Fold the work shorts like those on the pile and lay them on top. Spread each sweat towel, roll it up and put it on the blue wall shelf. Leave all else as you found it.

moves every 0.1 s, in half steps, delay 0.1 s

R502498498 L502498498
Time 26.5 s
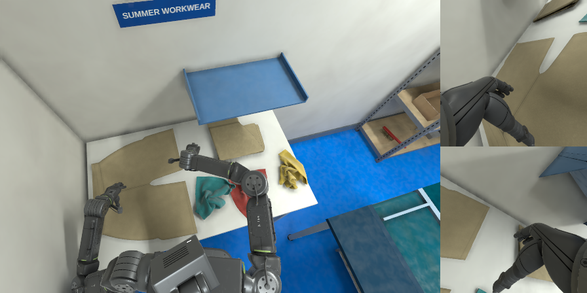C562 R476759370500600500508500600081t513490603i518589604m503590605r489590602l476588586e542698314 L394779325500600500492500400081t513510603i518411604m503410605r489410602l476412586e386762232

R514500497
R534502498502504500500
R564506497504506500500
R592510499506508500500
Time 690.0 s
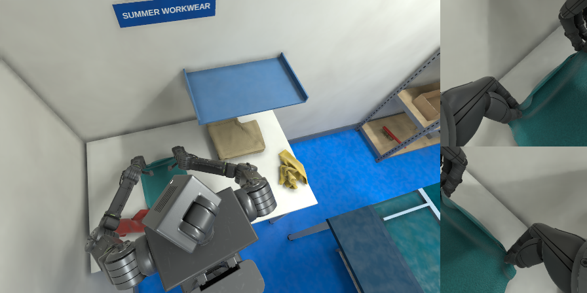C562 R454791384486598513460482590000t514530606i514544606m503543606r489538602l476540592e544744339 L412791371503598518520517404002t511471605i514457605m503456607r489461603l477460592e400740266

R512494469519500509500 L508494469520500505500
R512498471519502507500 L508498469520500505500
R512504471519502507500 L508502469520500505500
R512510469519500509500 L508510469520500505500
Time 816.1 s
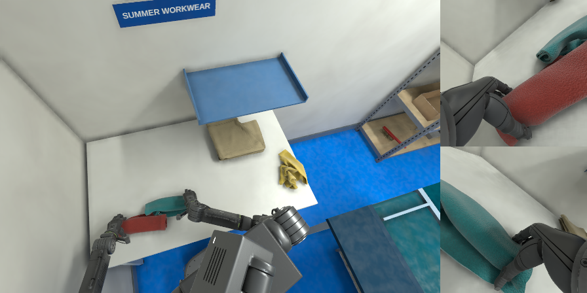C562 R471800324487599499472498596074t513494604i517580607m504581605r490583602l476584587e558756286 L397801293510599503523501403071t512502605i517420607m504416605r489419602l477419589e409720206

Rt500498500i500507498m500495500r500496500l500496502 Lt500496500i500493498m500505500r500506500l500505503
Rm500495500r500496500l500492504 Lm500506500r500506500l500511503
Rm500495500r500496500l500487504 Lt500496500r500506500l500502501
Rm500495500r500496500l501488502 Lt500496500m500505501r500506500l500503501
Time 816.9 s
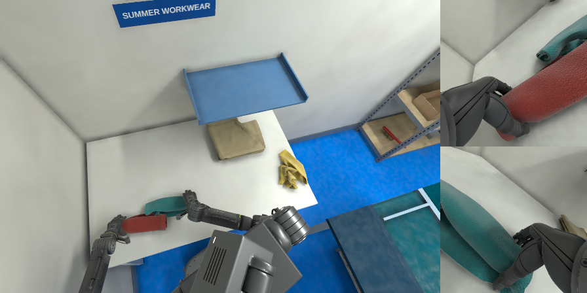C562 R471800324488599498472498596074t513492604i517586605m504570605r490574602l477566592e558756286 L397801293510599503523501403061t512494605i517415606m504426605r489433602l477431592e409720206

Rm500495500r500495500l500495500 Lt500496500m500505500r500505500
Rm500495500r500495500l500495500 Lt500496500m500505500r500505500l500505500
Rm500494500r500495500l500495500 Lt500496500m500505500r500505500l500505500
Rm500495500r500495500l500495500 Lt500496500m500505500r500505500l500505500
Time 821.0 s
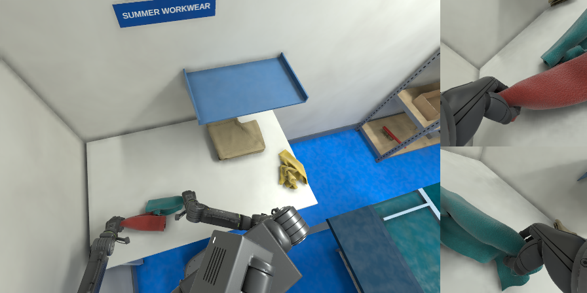C562 R471791324490599503471494596008t515527603i517553604m502542607r489540603l477540592e557756287 L398791293506600506523504403011t514462601i517430608m503448605r489436602l477434592e408717201

R496454500508498499500e487500489 L508454501504500506500
R496454500508498499500e484502473 L508454501506500504500
R496454500508498499500e479502461 L510454501506500504500
R496456500510498499500e477502462 L510456501506500504500
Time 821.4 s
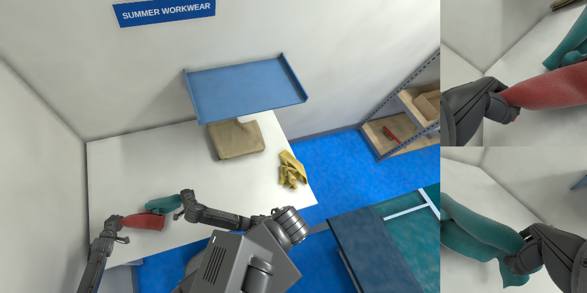C562 R470784324490599507470490595008t516527603i517553604m502542607r489540603l477540592e555756284 L399784293503600509523508403011t514462600i517430608m503448605r489436602l477434592e407714198

R496462500508498499500e480500467 L508460501504500504500
R496472502506498500500e484500477 L508470501504498504500
R498482500 L506480502
hold
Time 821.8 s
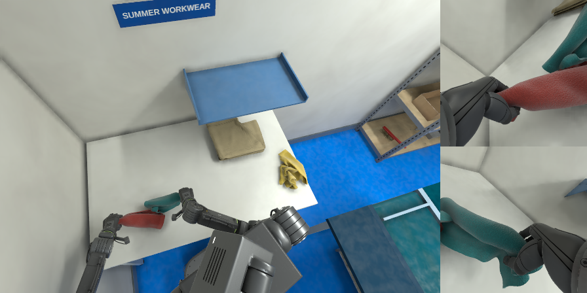C562 R468779324491599511468487594008t516527603i517553604m502542607r489540603l477540592e552756279 L399779294501599511523510403010t514462600i517430608m503447605r489436602l477434592e407712196

R502496500
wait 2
Rt500518493
R504494500 L502494500
R504484500e498486498 L502484500e498482502
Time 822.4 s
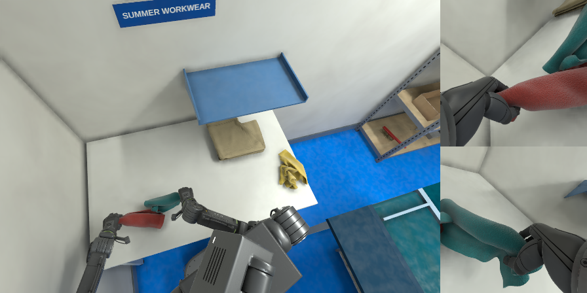C562 R468778324491599511468486594008t516527603i517553604m502542607r489540603l477540592e552756279 L399778294501599511523511403011t514462600i517430608m503447605r489436602l477434592e407712196

R504468500e498468498 L502466500e498466502
R502450500e498452500 L504450500e498450502
R502436498e496446500 L504436498e498442500
R502434498e496444500 L504434498e498440500
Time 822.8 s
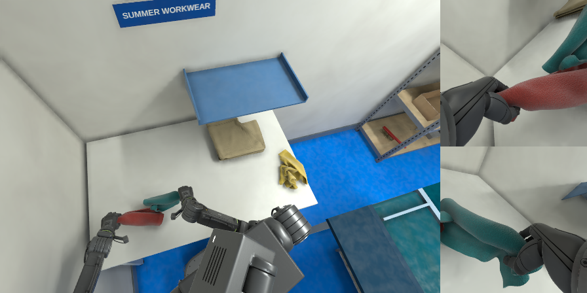C562 R468771324491599511468486594008t516527603i517553604m502542607r489540603l477540592e552750279 L399771294501599511523511403011t514462600i517429608m503447605r489436602l477434592e407705196

R502436500e496444500 L502436500e498442500
R504444500e498444500 L502442500e500446502
R504444500e498444500 L502442500e500446502
R504444500e498444500 L504442500e500446500
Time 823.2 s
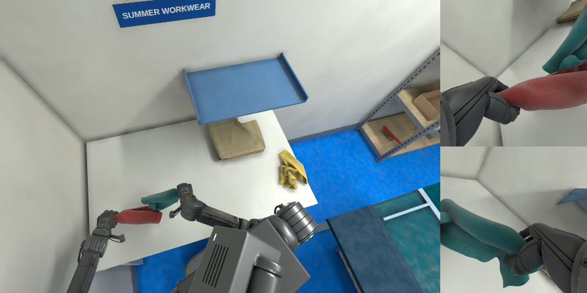C562 R468761324491599511468486594008t516527603i517553604m502542607r489540603l477540592e552741279 L399761294501599511523511403011t514462600i517429608m503447605r489436602l477434592e407695196

R504444500e498444500 L504442500e500444500
R502450500e500444500 L504450498e500448502
R502464500e502452500 L502464498i500501500e502460504
Re502472500
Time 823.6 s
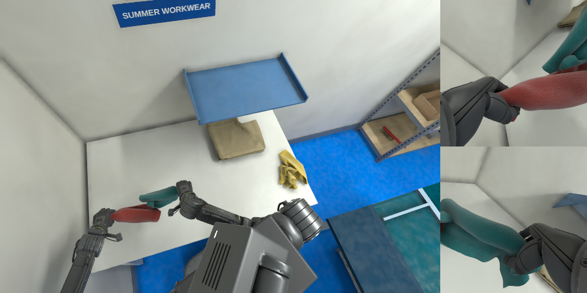C562 R468753324491599511468486594008t516527603i517553604m502542607r489540603l477540592e552732279 L399753294501599511523511403011t514462600i517429608m503447605r489436602l477434592e407687196

hold
hold
hold
hold
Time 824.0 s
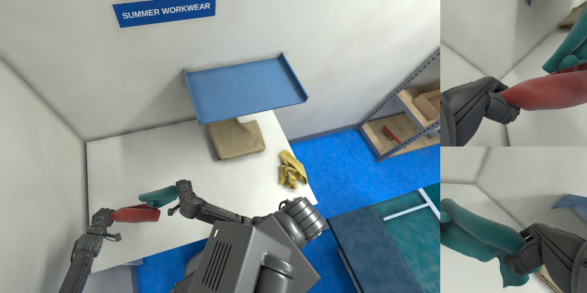C562 R468752324491599511468486594008t516527603i517553604m502542607r489540603l477540592e552730279 L399753294501599511523511403010t514462600i517430608m503447605r489436602l477434592e407686196

R504498498 L504498500
hold
R502498502 L504496502
R501496508 L502494506502500500500
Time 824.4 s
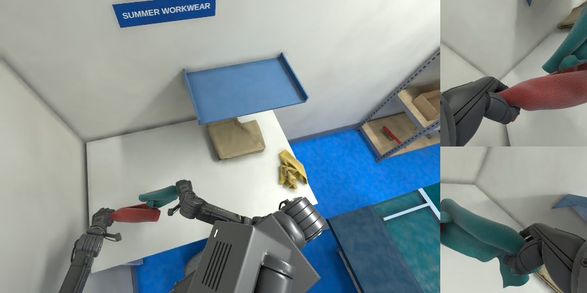C562 R468752324491599511468486594008t516527603i517553604m502542607r489540603l477540592e552731279 L399753294501599511523511403010t514462600i517430608m503447605r489436602l477434592e407686196

R497494516502498500500 L501492514504498502500
R496492526504498502500 L500490522
R495488536504496502500 L498488530506496502500
R493484549506496502500 L497484538506496502500
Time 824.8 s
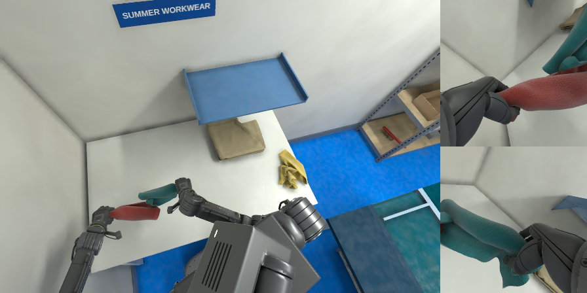C562 R467751328490599512467485593008t516528603i517553604m502542607r489540603l477540592e551730281 L399751297500599513524513404010t514462600i517430608m503447605r489436602l477434592e407687198

R492480555506496504500 L497482542508496501500
R490480557508496503500 L495478544508494503500
R490476557508496503500 L495476546508494503500
R490476557506496504500i500495498 L495474544506494504500
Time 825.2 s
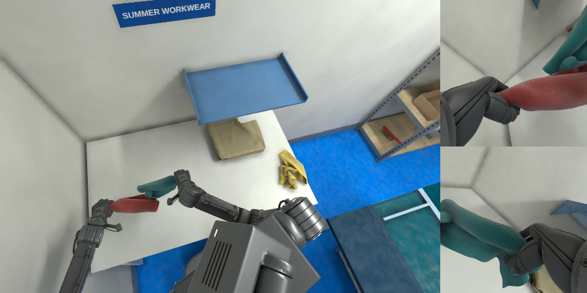C562 R465748338488598516465481592007t516528603i517553604m502542607r489540603l477540592e549729287 L398748305498598518527517405010t514461600i517430608m503447605r489436602l477434592e408690203

R490474555506496504500 L495474544506496502500
R490472555506494504500t499515495i500497499e489488545 L495472542506496502500
R490470553506494504500t498507498i500501500m502491495e489488545 L497472540506496502500
R492470551506496502500t497503499i500503500m502492496e489486543 L497470538506494504500
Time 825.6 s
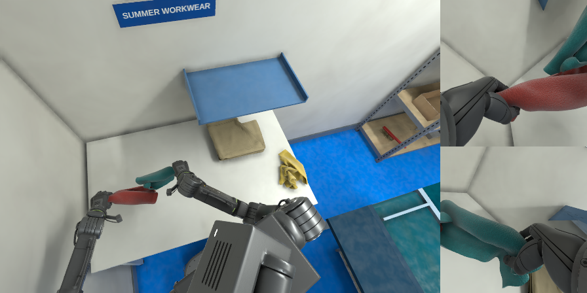C562 R463744347486597519463477590008t516528603i517554604m502543607r489540603l477540592e547728294 L396744312497598521529520407010t514461600i517430608m503447605r489436602l477434592e408692208

R491468549506496502500i500502500 L497468538506494504500
R491468547506496504500 L495466536506494502500
R489466545504494504500t497504499 L496464534506496502500
R489462545504494504500 L496462534506496502500
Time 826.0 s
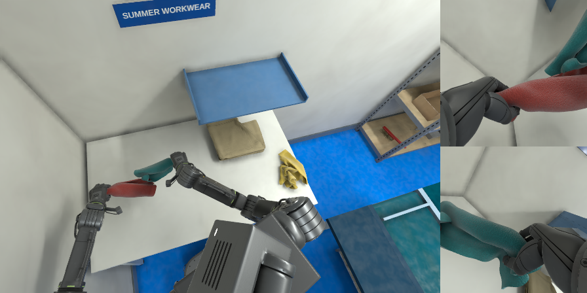C562 R461739355485596521461474588010t517527603i517557604m503542607r489540603l477540592e545725300 L395739319496597524532524408010t514461600i517430608m503447605r489436602l477434592e408693212

R489460543504496502500 L496460532504494502500
R491458543504496502500 L496458532504494502500
R491456543504496502500 L496456532504494502500
R491454543504494504500 L496454530504496502500
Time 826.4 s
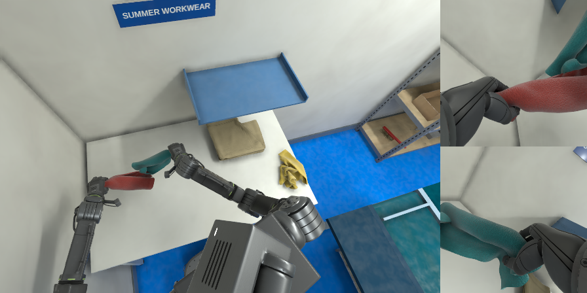C562 R458733363484596523459472587010t517527603i517557604m503542607r489540603l477540592e542723305 L394733324494596526534526410010t513461600i517430608m503447605r489436602l477434592e408693217

R491452541504494504500 L496452530504496502500
R491452541504494504500 L498450530504496502500
R491450539504496502500 L500450530504494502500
R493450539504496502500 L498448528504494502500
